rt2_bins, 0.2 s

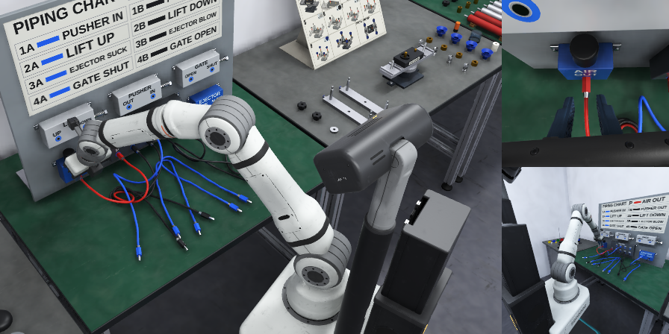R 740 101 105, 48 -9 -87, -19 -98 0, 28. Base. Camera -219 809 1222, 37 -62 -69, -83 -55 4

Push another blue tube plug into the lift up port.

0 103 134 138 128 128 175 189 128 128 128
